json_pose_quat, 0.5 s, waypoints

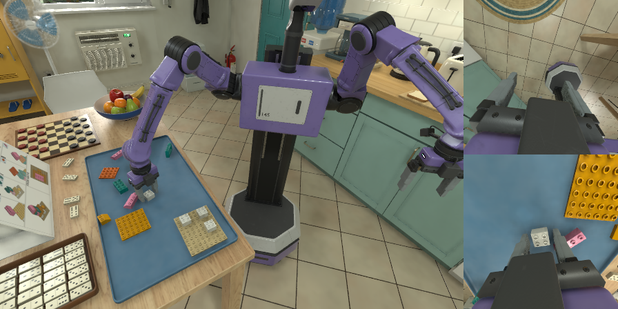R 448 -460 25, 0 0 -100, 86 -51 0, 49. L 443 407 240, 0 0 -100, 0 -100 0, 94. Base. Camera 1012 -56 720, -78 -12 -62, -18 98 3
{"right": {"position": [0.448, -0.460, 0.025], "rotation": [0.000, 0.868, 0.496, 0.000], "gripper": 0.049}, "left": {"position": [0.443, 0.407, 0.240], "rotation": [0.000, -1.000, 0.000, -0.001], "gripper": 0.094}, "base": [0.000, 0.000, 0.000]}

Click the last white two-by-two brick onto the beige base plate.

{"right": {"position": [0.449, -0.459, 0.030], "rotation": [0.001, 0.868, 0.496, 0.000], "gripper": 0.019}, "left": {"position": [0.442, 0.407, 0.240]}, "base": [0.000, 0.000, 0.001]}
